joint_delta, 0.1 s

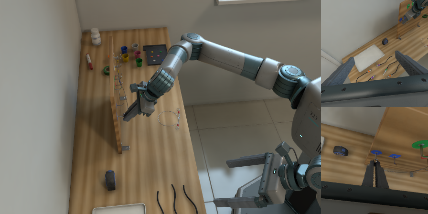R joints 95 62 -80 104 -118 95 59, 680 -498 229, 44 -34 -83, -42 -90 14, 6. L joints 92 31 -47 111 -99 84 23, 627 30 447, 52 -61 -60, -80 -60 -8, 128. Torso joints 608. Base. Camera 1034 350 1289, -35 -58 -74, -86 52 0

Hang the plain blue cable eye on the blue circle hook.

R493499490509471494495494 B500500500
